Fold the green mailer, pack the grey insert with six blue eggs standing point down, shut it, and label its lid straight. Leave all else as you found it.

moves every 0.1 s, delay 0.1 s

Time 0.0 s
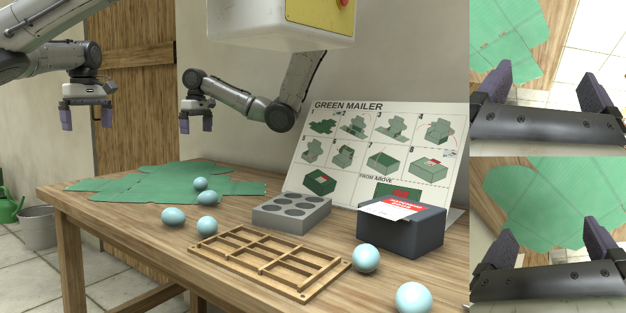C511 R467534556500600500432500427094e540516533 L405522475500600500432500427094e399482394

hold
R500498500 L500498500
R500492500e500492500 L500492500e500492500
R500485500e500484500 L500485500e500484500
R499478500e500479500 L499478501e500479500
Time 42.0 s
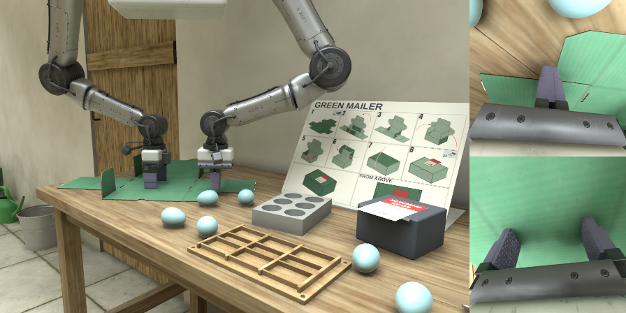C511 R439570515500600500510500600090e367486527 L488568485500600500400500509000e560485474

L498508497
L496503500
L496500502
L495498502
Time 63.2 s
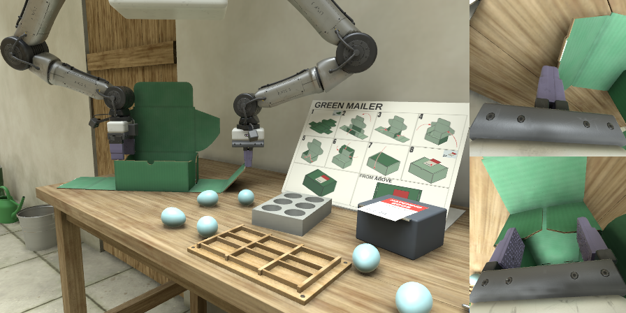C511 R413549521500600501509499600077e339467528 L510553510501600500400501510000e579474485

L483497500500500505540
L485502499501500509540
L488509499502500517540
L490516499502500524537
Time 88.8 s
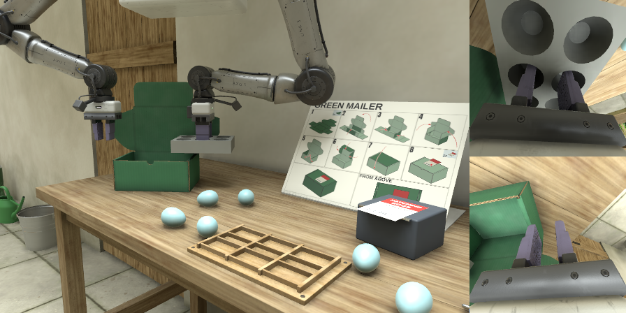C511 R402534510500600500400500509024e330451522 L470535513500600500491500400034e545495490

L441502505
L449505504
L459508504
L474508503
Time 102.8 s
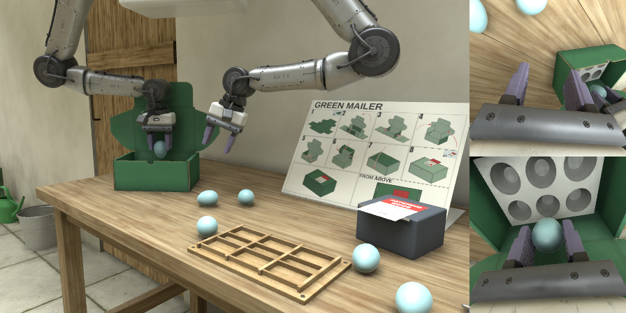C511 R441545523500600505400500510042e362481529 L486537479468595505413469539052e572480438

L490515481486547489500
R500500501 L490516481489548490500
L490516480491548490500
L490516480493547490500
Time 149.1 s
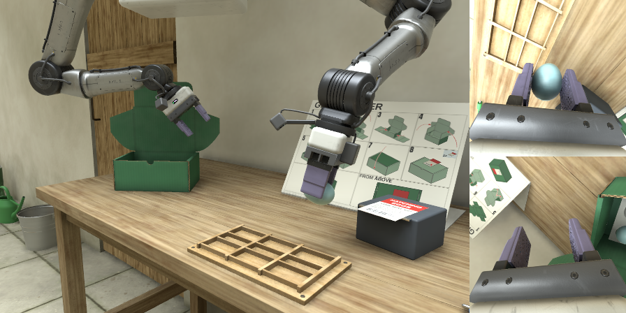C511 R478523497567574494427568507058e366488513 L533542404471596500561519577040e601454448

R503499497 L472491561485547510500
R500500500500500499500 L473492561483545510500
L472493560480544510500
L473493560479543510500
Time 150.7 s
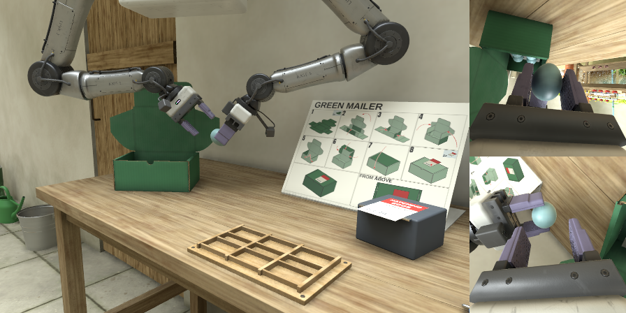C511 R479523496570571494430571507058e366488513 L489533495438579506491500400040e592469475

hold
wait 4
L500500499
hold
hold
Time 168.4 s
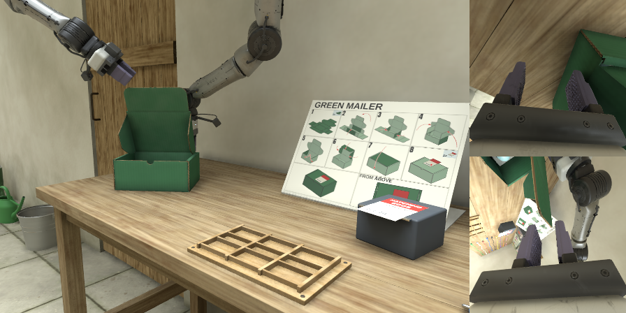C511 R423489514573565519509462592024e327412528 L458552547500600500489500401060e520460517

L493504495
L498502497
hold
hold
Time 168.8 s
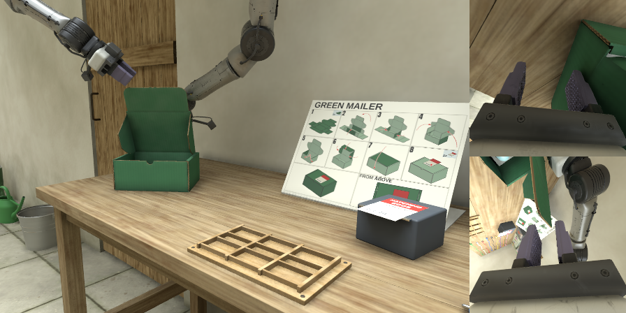C511 R423490514573565519509462592024e327412528 L456553545500600500489500401059e517461516

R503504500
R508508501
R515514503
R520520504501501500500
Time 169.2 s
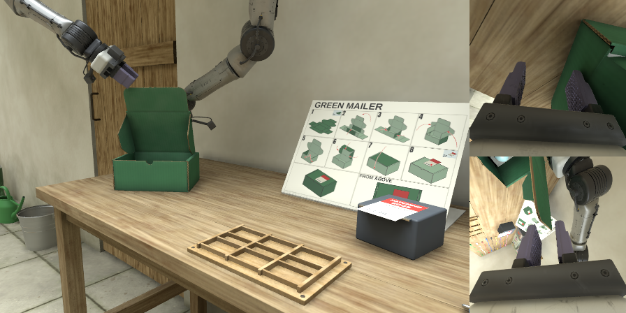C511 R427493515573565519509463592024e330417530 L456553545500600500489500401059e517461516

R523522505502500500500
R523521505503500500486
R517515503507500500500
R510510500513500499500
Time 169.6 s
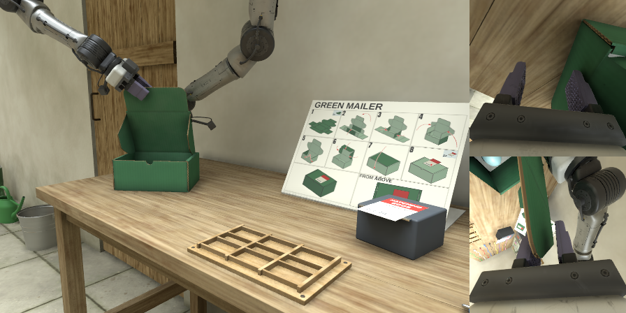C511 R436502517573563525510455589024e338429533 L456553545500600500489500401059e517461516

R504509497523500498500
R503510495533500496500
R503513493540501494500
R503514492545501493500
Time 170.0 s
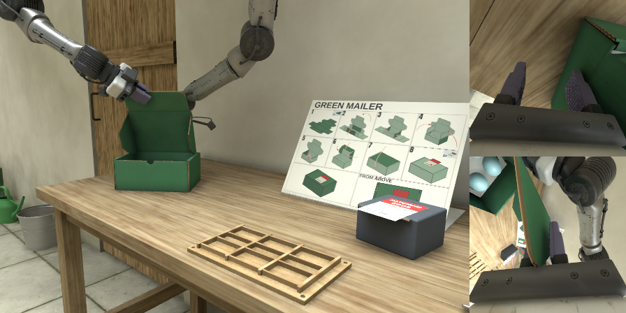C511 R436505514575546548508422562009e342438524 L456553545500600500489500401058e517461516

R503516493546501493500
R503516492546501493500
R502517495545501494500
R502517496540501495511
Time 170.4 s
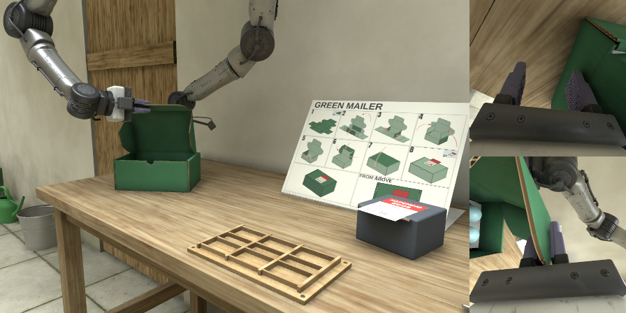C511 R436512511577500563500400499010e354453515 L456553545500600500489500401059e517461516

R501512498524501498500
R498505497506501500500
R490497493487500501500
R482492487475500503500
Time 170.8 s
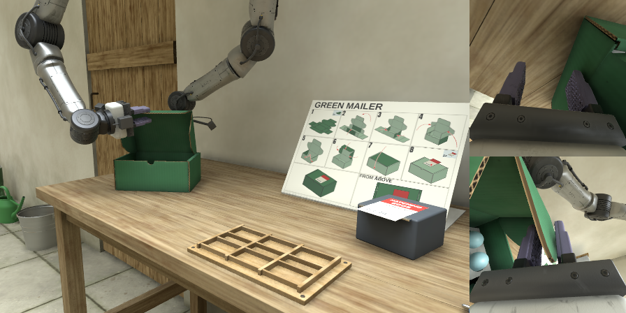C511 R435514509577490562498401487022e358456513 L456553545500600500489500401060e517461516

R475488481474499504500
R474486480477498505478
R485484488474494509500
R498482499470489514500
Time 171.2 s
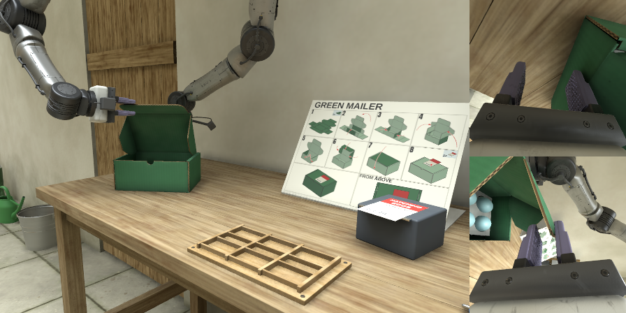C511 R426508502574523564507404526017e344445513 L456553545500600500489500401059e517461516

R509482508470487517500e480480497
R513483510471488518500
R515485511471488517500
R516489512472488518500
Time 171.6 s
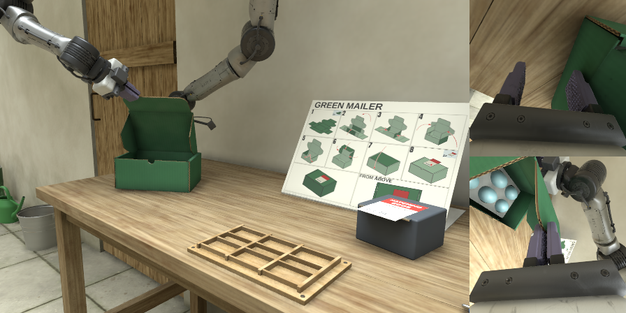C511 R430501506550566556520429567004e339439513 L456552545499600500490499401060e518461516

R515492514472489518500
R516496515472489518500
R515502517472489518500
R514506518471489519500
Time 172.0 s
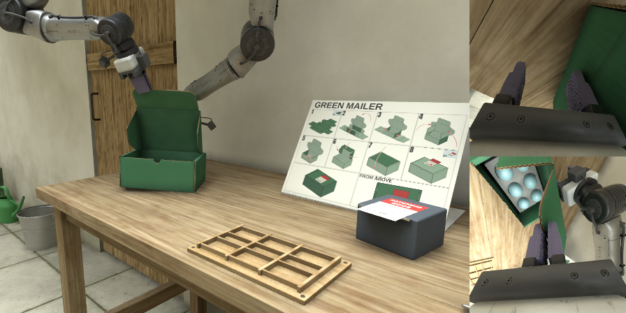C511 R436498512522593528519467593007e348446521 L456553545500600500490500401059e517461516

R513507518475490518500
R511507515480492515500
R507506509487495510500
L500500499500500500500
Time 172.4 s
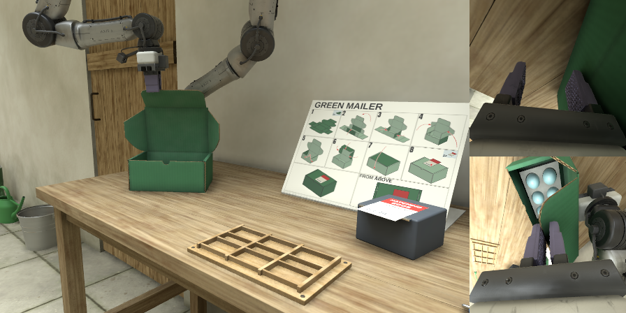C511 R440499517502600500511500599010e359451529 L456553545500600500490500401060e517461516

hold
hold
hold
Le499502495
Le499505490
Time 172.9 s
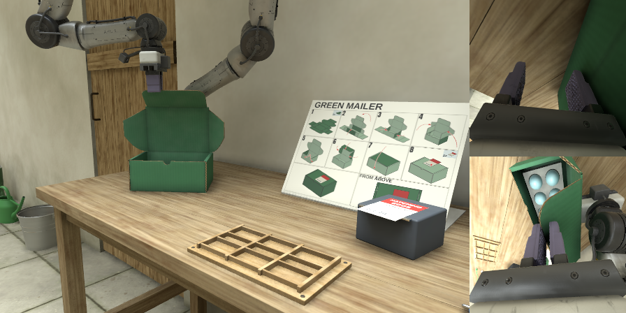C511 R440499517502600500510500599010e359451530 L456553545500600500490500401060e517461516

Le499506487
hold
hold
hold
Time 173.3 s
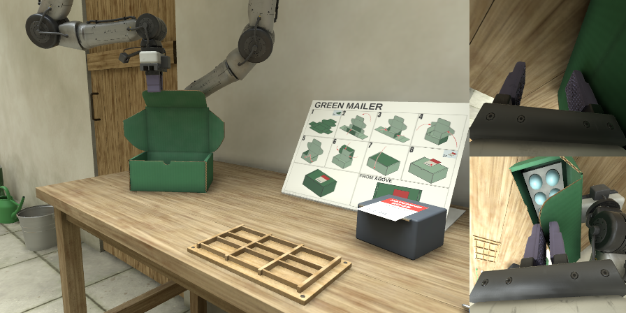C511 R440499517502600500510500599010e359451530 L456553545500600500490500401060e517462513

R501500500500500500500
hold
hold
hold
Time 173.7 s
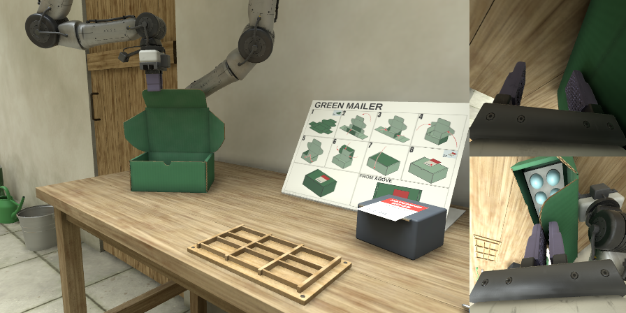C511 R441498517502600500510500599008e359451530 L456553545500600500490500401059e517463512

R500500500500500500500
hold
hold
hold
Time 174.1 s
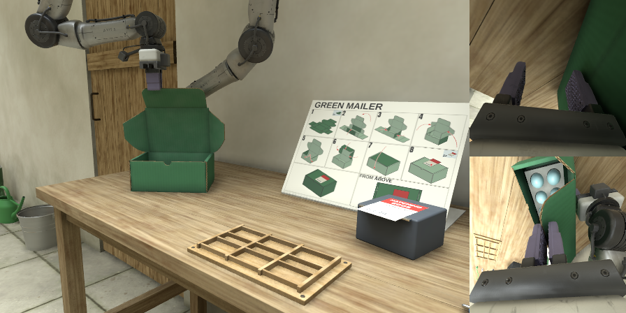C511 R440497517503600499510500599007e359451530 L456553545500600500490500401059e517463512

R500500500500500500500
hold
hold
hold
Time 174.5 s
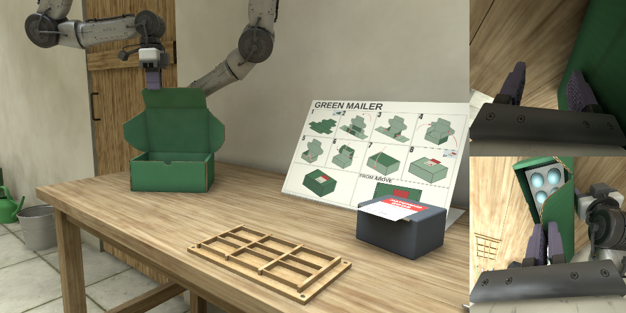C511 R440497517503600499510500600007e358451530 L456553545500600500490500401059e517463512

hold
R500502501500500500527
hold
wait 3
R500501500
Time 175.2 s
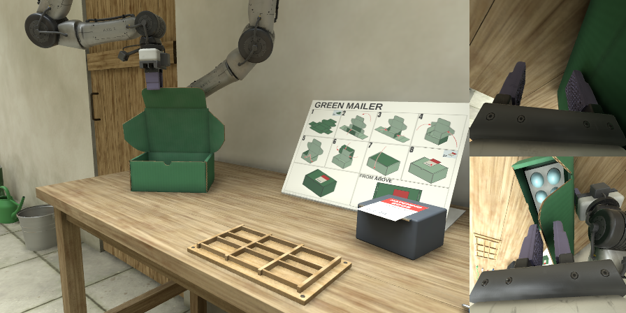C511 R441497517503600499510500600028e358451530 L456553545500600500490500401059e517463512

hold
hold
R499501501500500501500 L503499500
R498502502501500503500 L507498501
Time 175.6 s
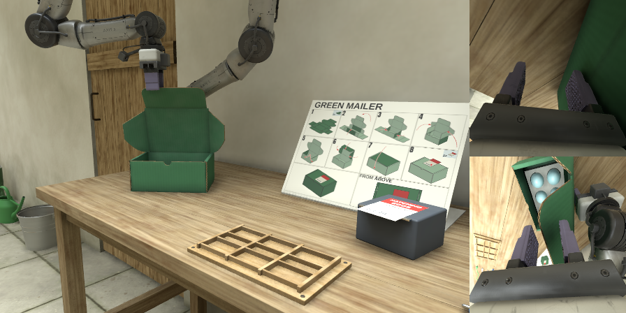C511 R440498517502600499510500600034e358451530 L457553545500600500490500401060e517463512

R495498502 L516496502
R489491500500500501500 L527494503
R477488499 L537493502500500500460
R465492499 L546493500500500500460
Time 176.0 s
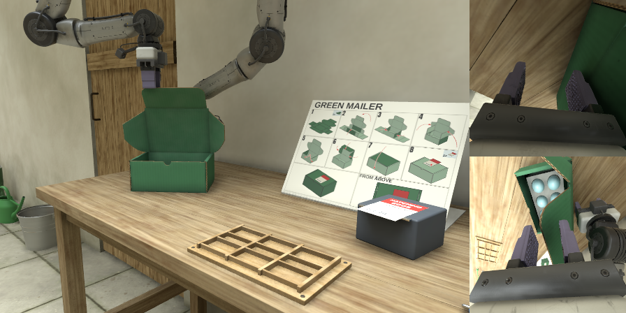C511 R435495517500600500510500600034e354447530 L468550546500600500490500401060e530462513

R456497498 L552493497500500500460
R452500498 L555493494500500500460e553494489
R453506499500500497466 L555491490500500500460e552492485
R457515502499500492500 L552489484500500500460e551489483
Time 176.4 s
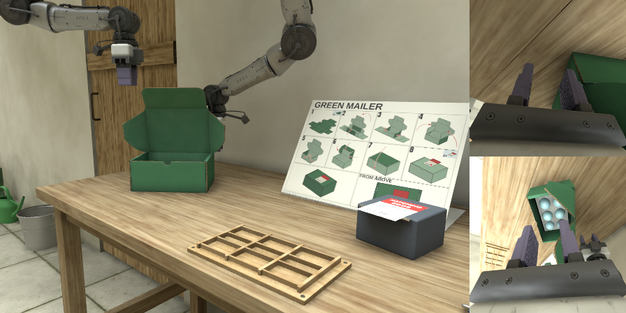C511 R415495517502600500510500600034e336429527 L491547543500600500490500401031e552460508

R463525505499499486500 L547485477e549487480
R470534507499498482500 L540482470
R478539506498498481500 L530478464500500501500
R487540506499499485500 L517475459500500503500
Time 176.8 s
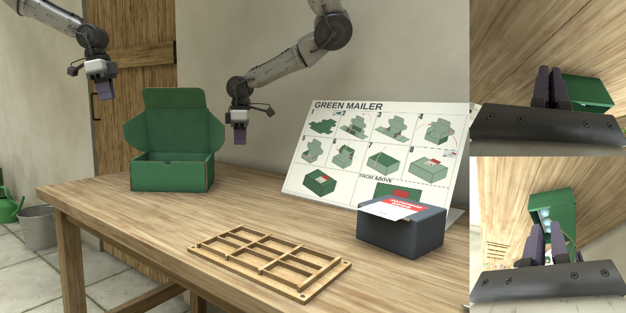C511 R402509519525597498508500600004e326414523 L508539531499600501489501401000e573453498

R498540505499499490500 L503477460500499509500
R508540502 L488481465501498518500
R512533502 L481485475501498522500
R510523501501500500500 L482490484501498519500
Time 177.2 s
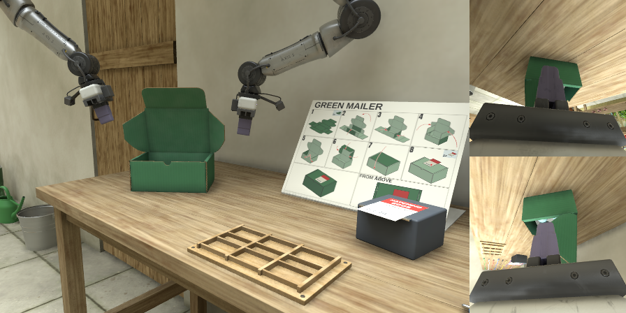C511 R403525521534594497507501600000e330423523 L505530516477597502492500400000e584448488

R505513501 L486495492501498513500
R502505500 L493499497501499506500
hold
hold
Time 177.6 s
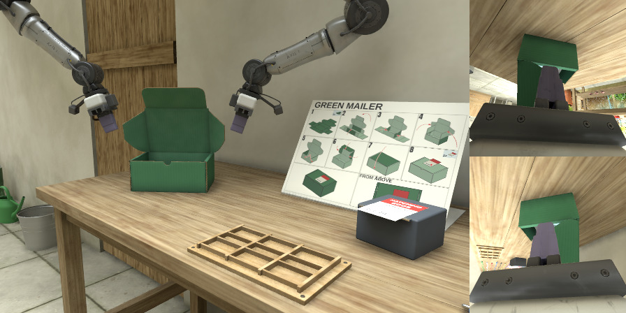C511 R405529521534594498507500600000e332426523 L502529514466594503493501400000e585448486

hold
R503500500 L497500500
R507500500 L493500500
R512500500 L488500500e492508499
R516500500 L484500501500501500500e489510499
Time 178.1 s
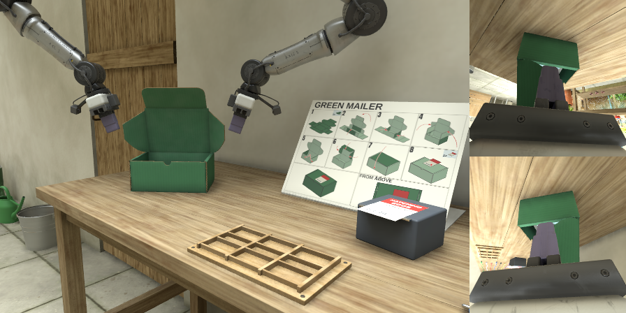C511 R408529521534594498507500600000e333428523 L499529514466594503493501400000e583449486

R519500500500501500500 L482500500
R520500500 L481500500
R519500499e509512499 L481500500500501500500
R517500499e508511498 L482500501
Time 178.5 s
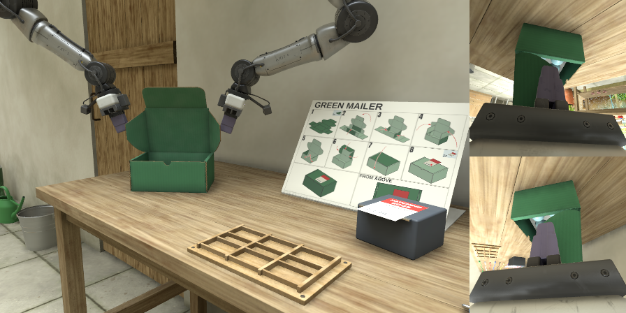C511 R417529521534594497508500600000e337433524 L490529514466594503492500400000e578453487

R515500499e508510499 L484501501
R514500500e507509501 L488500502
R513500499e506508501 L489500501
R511500499e506507500 L489500501
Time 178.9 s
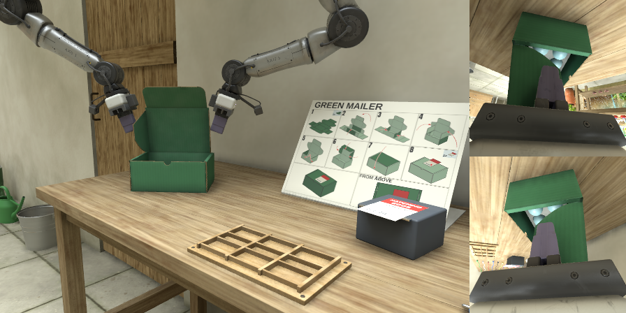C511 R422529520534594497508500600000e340437524 L485529515466594503491501400000e573456488

R509501499e505506499 L491501500
R507502498e504505499 L493502498
R504504495500501499500e503505497 L496505494
R503507492 L497508491
